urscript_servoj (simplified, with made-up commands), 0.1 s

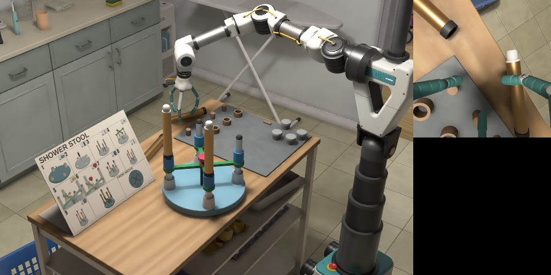R joints 59 100 -84 68 -83 66 -68, 280 -791 86, -3 -13 -99, -80 -59 10, 69, tips 0 -41 200, 36 20 200, -36 21 200. Torso joints 418. Base. Camera 1709 920 1383, -57 -62 -54, -74 68 0
servoj([1.0378, 1.7414, -1.4701, 1.1793, -1.4491, 1.1596, -1.1895])
rq_move(154)
set_thumb([0.000, -0.041, 0.200])
set_index([0.036, 0.020, 0.200])
set_middle([-0.036, 0.021, 0.200])
set_torso([0.418])
set_base([0.000, 0.000, 0.0000])

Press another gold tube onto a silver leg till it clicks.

servoj([1.0258, 1.7566, -1.4806, 1.1495, -1.4509, 1.1347, -1.4293])
rq_move(153)
